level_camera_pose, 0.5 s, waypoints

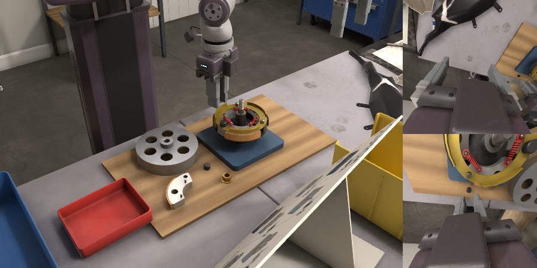R 29 530 838, 1 100 0, -61 1 -79, 21. L 346 404 961, 1 100 0, -73 1 -68, 94. Base. Camera 596, -1 60 80, 100 2 0
R507633459501600500439501421021 L587601490501600500427501432094 B500500500

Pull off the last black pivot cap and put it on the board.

R508616444501600500501500400021 L586601490 B500501500
